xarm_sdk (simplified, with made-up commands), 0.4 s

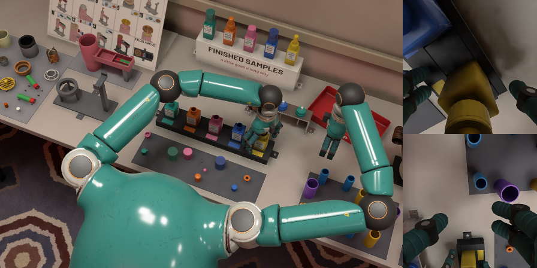R 455 -382 180, -1 1 -100, -100 6 1, 47, tips 0 -33 145, 12 31 147, -12 31 147. L 481 -180 48, 0 -1 -100, 78 -63 0, 85, tips 0 52 145, 12 -50 147, -12 -50 147. Base. Camera -477 -301 1520, 52 18 -84, 35 -94 2
right.set_servo_cartesian([455.1, -382.2, 180.0, 179.5, 0.4, -93.6])
right.set_gripper_position(316)
right.move_thumb(0.0, -32.5, 145.5)
right.move_index(11.5, 31.5, 146.7)
right.move_middle(-11.5, 31.5, 146.6)
left.set_servo_cartesian([481.4, -179.6, 47.5, 179.9, 0.4, 51.3])
left.set_gripper_position(573)
left.move_thumb(0.0, 51.7, 145.4)
left.move_index(11.5, -50.4, 146.6)
left.move_middle(-11.5, -50.5, 146.8)
base.move(0.0, 0.0, 0.0)

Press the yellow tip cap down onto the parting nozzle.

right.set_servo_cartesian([456.0, -382.5, 178.9, 179.5, 0.4, -93.6])
right.set_gripper_position(321)
right.move_thumb(0.0, -32.7, 145.5)
right.move_index(11.5, 32.1, 146.6)
right.move_middle(-11.5, 32.1, 146.6)
left.set_servo_cartesian([481.4, -178.9, 28.3, 179.9, 0.3, 51.3])
left.set_gripper_position(577)
left.move_thumb(0.0, 52.3, 145.3)
left.move_index(11.5, -50.8, 146.6)
left.move_middle(-11.5, -50.6, 146.4)
base.move(-0.1, -0.1, 0.0)
